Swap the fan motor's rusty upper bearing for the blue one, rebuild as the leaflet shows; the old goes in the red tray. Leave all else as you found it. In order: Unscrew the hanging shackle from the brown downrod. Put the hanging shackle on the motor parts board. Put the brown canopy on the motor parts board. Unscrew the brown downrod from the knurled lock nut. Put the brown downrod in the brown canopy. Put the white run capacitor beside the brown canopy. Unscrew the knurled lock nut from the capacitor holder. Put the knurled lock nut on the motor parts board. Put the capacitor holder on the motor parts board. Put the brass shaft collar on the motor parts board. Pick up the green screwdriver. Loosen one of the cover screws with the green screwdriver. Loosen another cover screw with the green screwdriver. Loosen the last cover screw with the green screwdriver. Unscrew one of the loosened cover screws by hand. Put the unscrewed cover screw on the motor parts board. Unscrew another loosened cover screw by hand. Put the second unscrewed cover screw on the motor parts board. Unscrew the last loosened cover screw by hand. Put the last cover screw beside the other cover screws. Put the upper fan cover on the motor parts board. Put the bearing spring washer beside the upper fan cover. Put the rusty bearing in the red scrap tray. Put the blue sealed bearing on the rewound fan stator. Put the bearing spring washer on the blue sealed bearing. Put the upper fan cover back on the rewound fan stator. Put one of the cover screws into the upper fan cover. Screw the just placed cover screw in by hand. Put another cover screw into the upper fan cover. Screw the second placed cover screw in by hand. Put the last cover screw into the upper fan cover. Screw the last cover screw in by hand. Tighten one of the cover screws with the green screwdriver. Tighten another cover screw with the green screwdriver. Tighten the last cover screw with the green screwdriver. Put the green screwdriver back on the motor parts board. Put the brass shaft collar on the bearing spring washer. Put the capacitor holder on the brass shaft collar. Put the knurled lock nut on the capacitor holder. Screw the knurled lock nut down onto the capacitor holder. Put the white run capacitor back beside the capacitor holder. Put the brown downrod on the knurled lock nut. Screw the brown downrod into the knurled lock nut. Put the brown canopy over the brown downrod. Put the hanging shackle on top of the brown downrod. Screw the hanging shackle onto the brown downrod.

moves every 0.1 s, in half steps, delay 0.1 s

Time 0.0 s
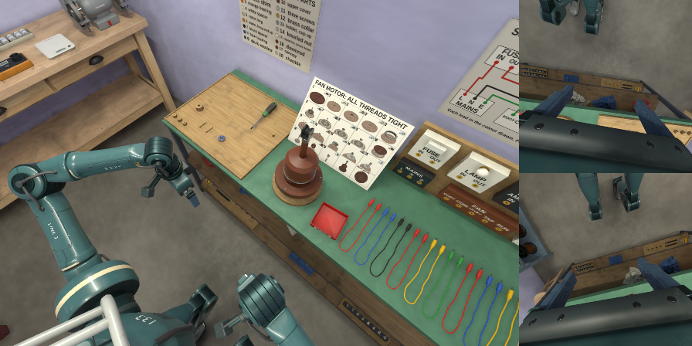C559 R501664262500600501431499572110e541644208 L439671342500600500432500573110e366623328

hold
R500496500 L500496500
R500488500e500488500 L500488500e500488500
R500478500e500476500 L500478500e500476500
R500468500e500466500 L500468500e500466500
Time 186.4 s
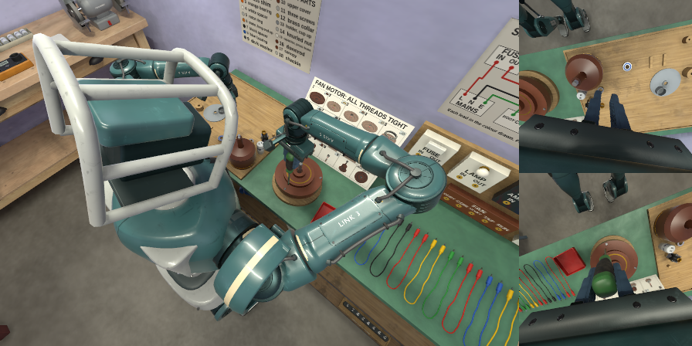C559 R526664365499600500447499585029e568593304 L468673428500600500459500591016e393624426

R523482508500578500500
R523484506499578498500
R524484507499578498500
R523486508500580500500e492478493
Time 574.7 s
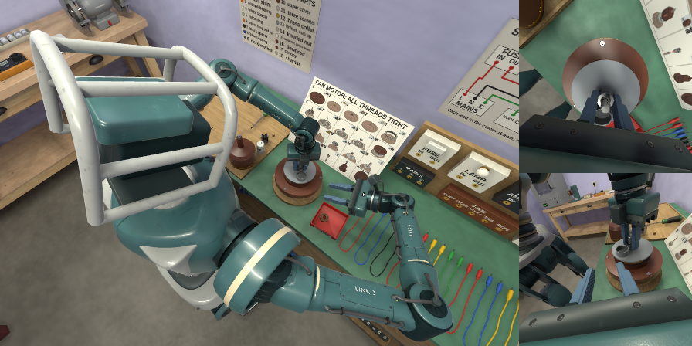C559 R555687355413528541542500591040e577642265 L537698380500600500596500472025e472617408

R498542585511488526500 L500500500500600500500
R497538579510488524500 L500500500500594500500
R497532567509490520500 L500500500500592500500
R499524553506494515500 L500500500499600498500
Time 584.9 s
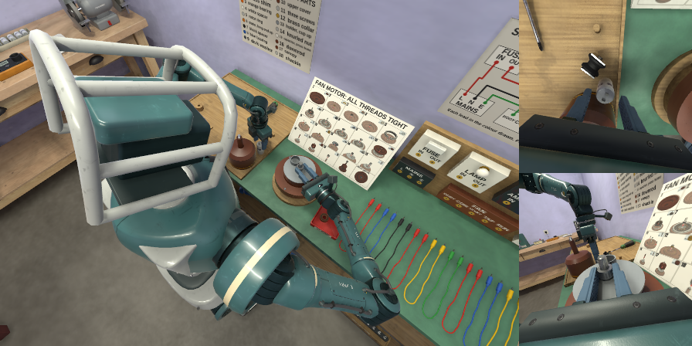C559 R537696381449507586586500551025e567664264 L499714421499600500558500418050e433624428

L500530500
L500516500
hold
hold
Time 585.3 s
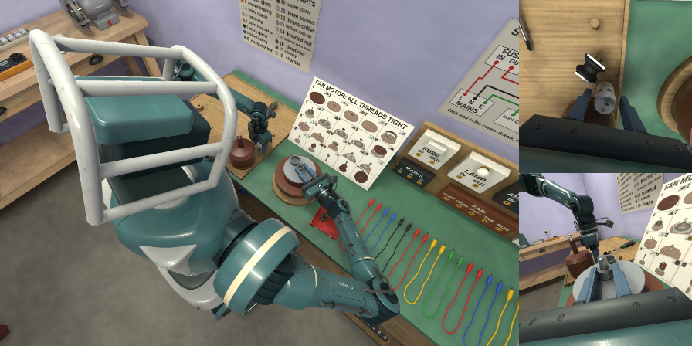C559 R537696381449507586586500551025e567664264 L499719421500600500558500418050e434626428

L500500500500500500472
hold
hold
hold
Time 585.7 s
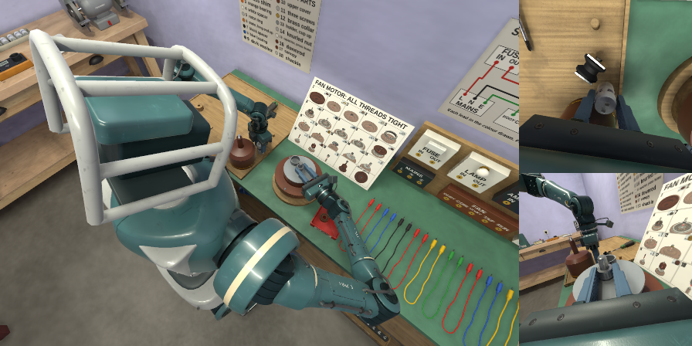C559 R537696381449507586586500551025e567664264 L499719421500600500558500418032e434626428

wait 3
L500496500
L500490500
L500480500
L502474499
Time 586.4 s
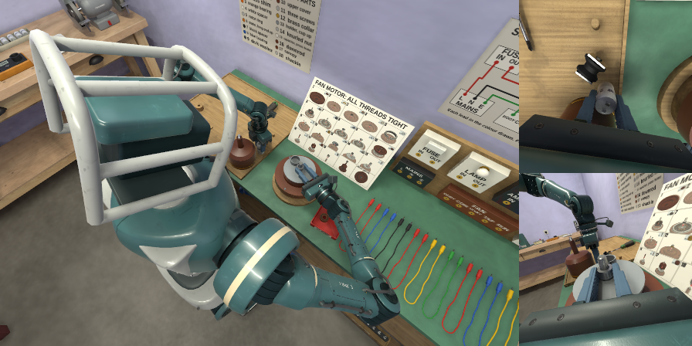C559 R537696381449507586586500551025e567664264 L499717421499600500558500418031e434625428

L502474499
L500480500
hold
L500496500
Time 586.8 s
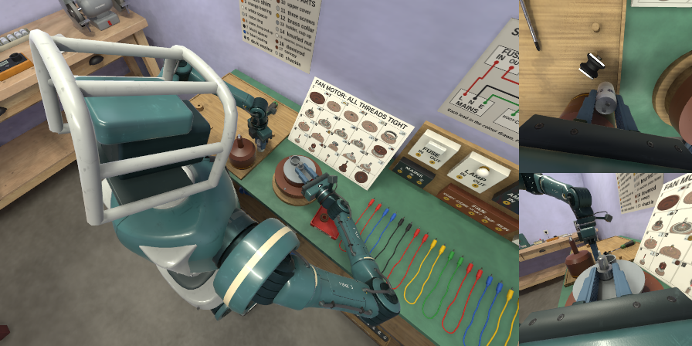C559 R537696381449507586586500551025e567664264 L499712421500600500558500418031e433623428

hold
hold
hold
L504484498500490500500
L509464491500480500500
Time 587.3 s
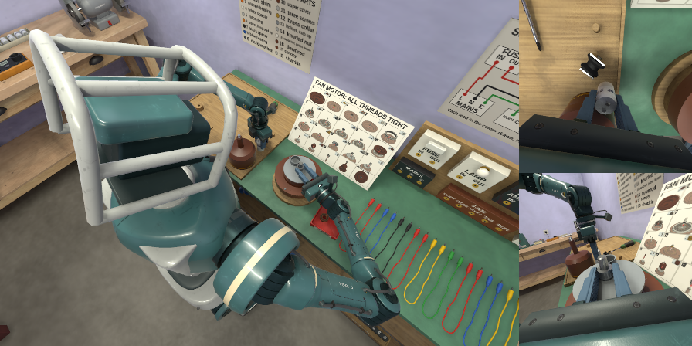C559 R537696381449507586586500551025e567664264 L499710421500600500562500421031e433622428

L518438483500466500500
L525418478500452500500
L525408475500446500500
L527404474500444500500e511448492
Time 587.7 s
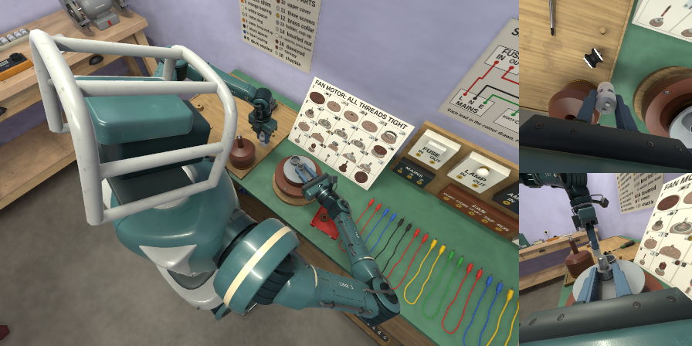C559 R537696381449507586586500551025e567664264 L504692416500600500585500447031e433615428

L528408472500446500500e518448488
L533416469500446500500e524450485
L544438459500446500500e544466481
L556466448498446501500e562480476
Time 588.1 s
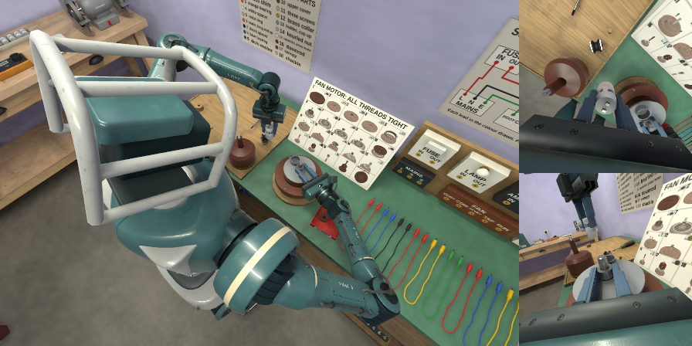C559 R537696381449507586586500551025e567664264 L511677409501600500598500480031e439605425

L566488436498444501500
L569506434500444500500
L569522434500444500500
L563534439502448499500
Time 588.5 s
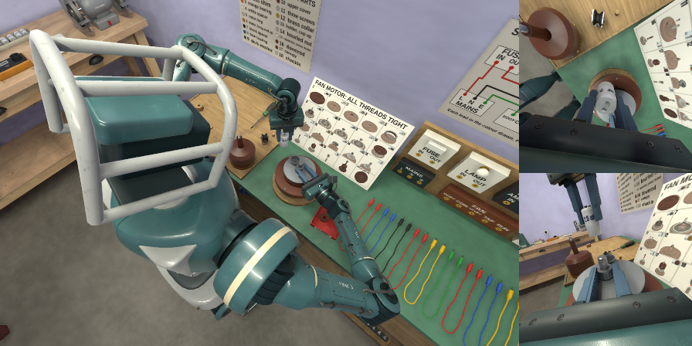C559 R537696381449507586586500551025e567664264 L527679394500600500596501526031e456604417

L550532453502460499500
L531522470499474498500
L515510485499486498500
L504504495
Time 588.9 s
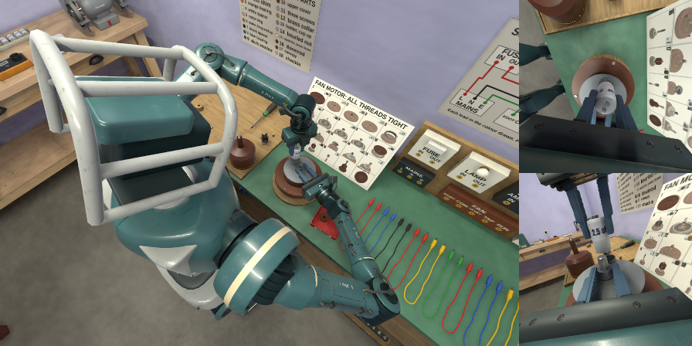C559 R537696381449507586586500551025e567664264 L533683388500600500591500542031e465607412

hold
hold
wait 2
L500504500
L502508499
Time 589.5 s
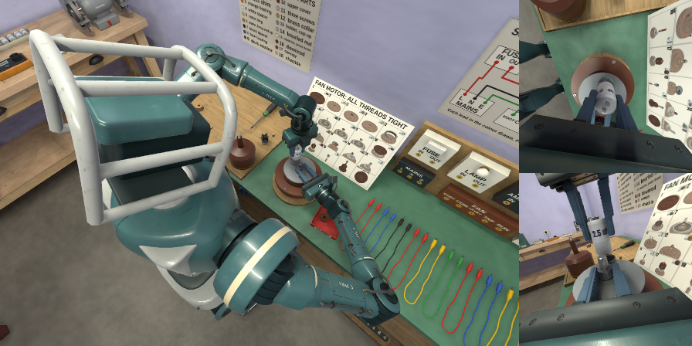C559 R537696381449507586586500551025e567664264 L533683388500600500591500542031e465607412

L502510499
L502512499
L502514499
L500518500
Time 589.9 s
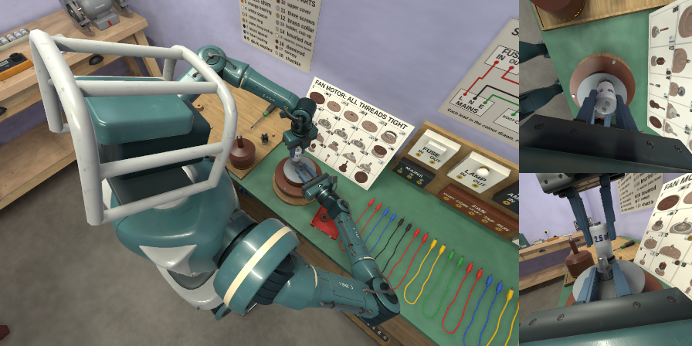C559 R537696381449507586586500551025e567664264 L534686388500600500591500542031e466609412

L500522500
L500524500
L500524500
L500518500
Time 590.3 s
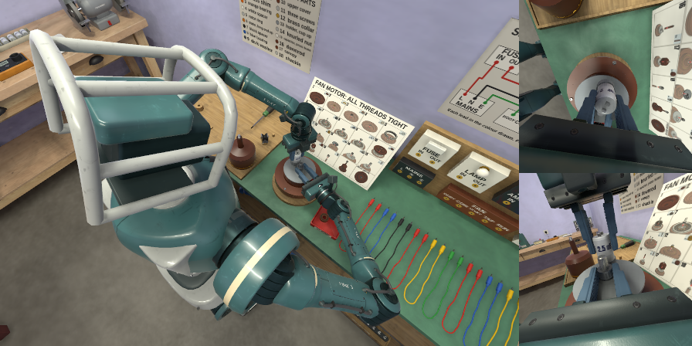C559 R537696381449507586586500551025e567664264 L534691388500600500591500542031e467611412

L500510500
L500508500
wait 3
L500506500
L500502500
L500498500
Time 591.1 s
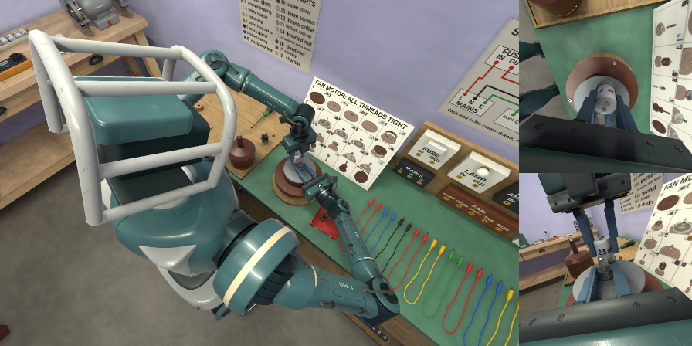C559 R537696381449507586586500551025e567665264 L534691388500600500591500542031e467612412

L500496500
L500496500
hold
hold
L500496500500500500518
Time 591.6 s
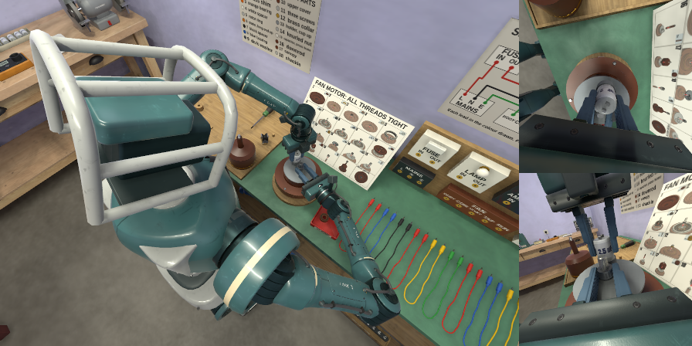C559 R537696381449507586586500551025e567664264 L534691388500600500591500542031e467611412

hold
L500498500
hold
hold
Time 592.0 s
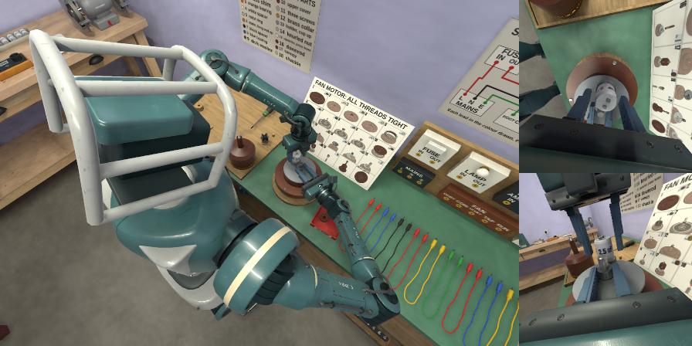C559 R537696381449507586586500551025e567664264 L534690388500600500591500542049e467611412

hold
L500492500
L500474500
L500458500
L500452500
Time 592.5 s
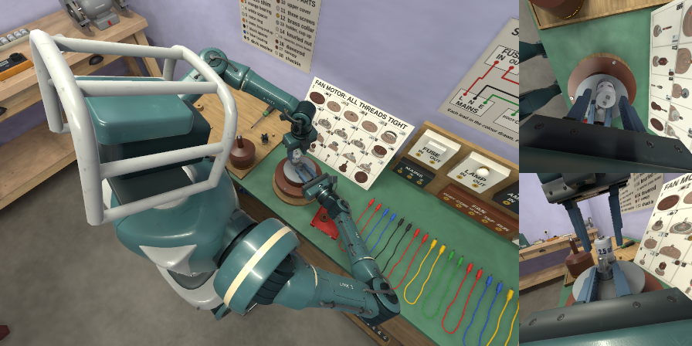C559 R537696381449507586586500551025e567664264 L534684388500600500591500542049e466609412

L490452503500502500485
L474454511500504500500
L455462522500506500500
L433468531498510501500
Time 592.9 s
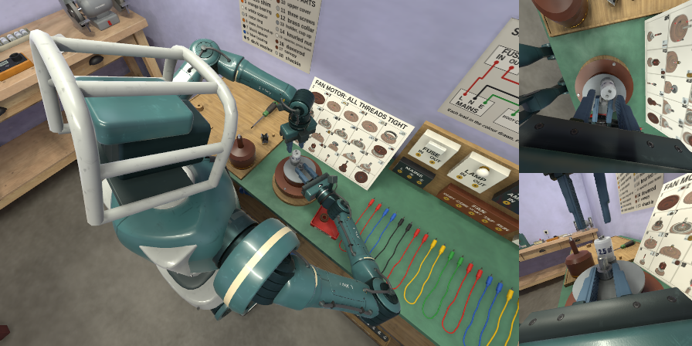C559 R537696381449507586586500551025e567664264 L527675391500600500592499539034e460603415

L416476538498512501500
L408490540500512500500
L406500541500512500500e408488531
L404502544501512502500
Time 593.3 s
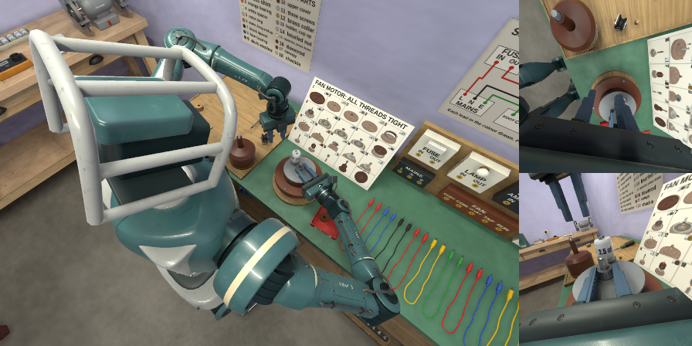C559 R537696381449507586586500551025e567665264 L507673400501600500595499530034e440600423

L405500543501510502500
L404500542498510501500
L410510539498512501500
L416526538501512502500
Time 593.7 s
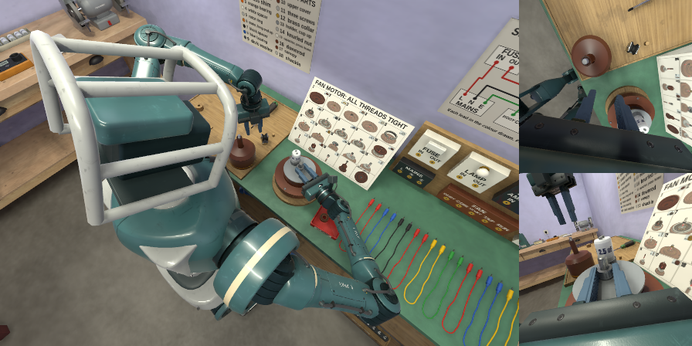C559 R537696381449507586586500551025e567665264 L489674408501600500597499523034e418602427

L431534532501510502500
L454534520501508502500
L474526511
hold
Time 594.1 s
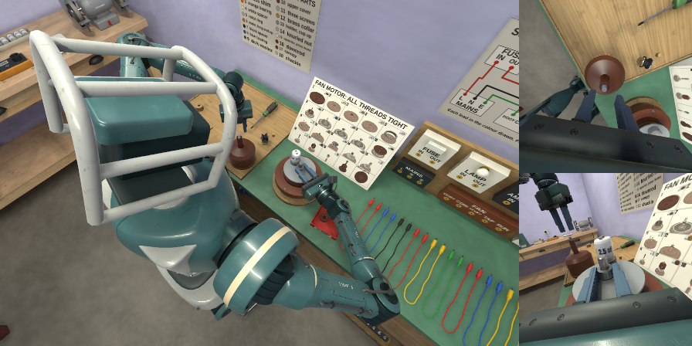C559 R537696381449507586586500551025e567665264 L478681413500600501598500517034e407606427

hold
hold
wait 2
L500508500
L502520499
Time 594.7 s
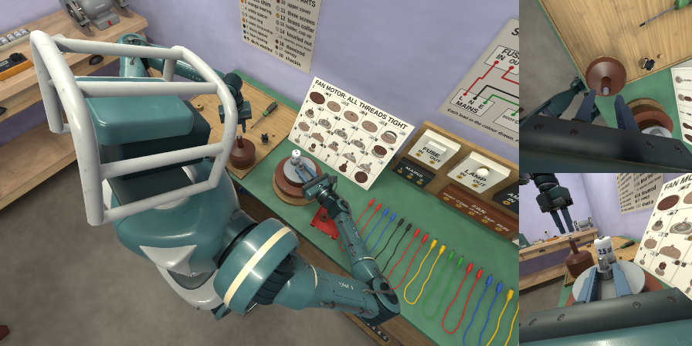C559 R537696381449507586586500551025e567665264 L478681413500600501598500518034e407607427

L502540499
L501554502e516516505
L500560500e514518506
L499554498e512520505
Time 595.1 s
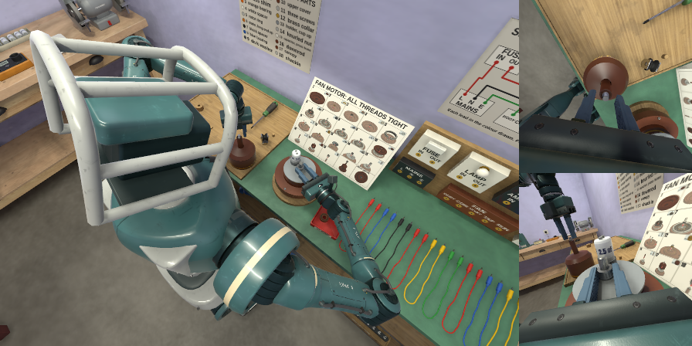C559 R537696381449507586586500551025e567664264 L478692413500600501598500518034e410610428

L499538498e506514503
L500522500
hold
hold
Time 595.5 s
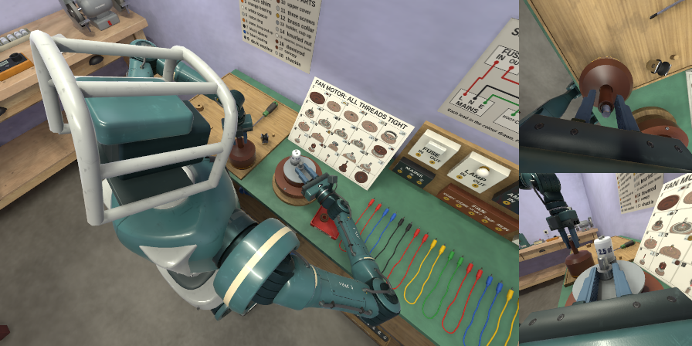C559 R537696381449507586586500551025e567665264 L478698413500600501598500518034e412612429

L501500502500500500477
hold
L500500500
hold
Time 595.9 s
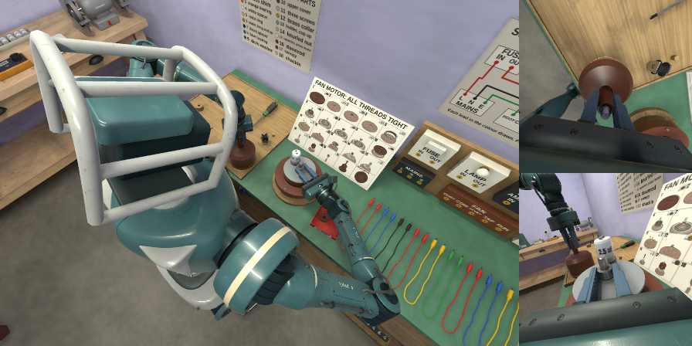C559 R537696381449507586586500551025e567665264 L478698413500600501598500518022e412612429

L499498498
L500492500
L500484500
L500466500
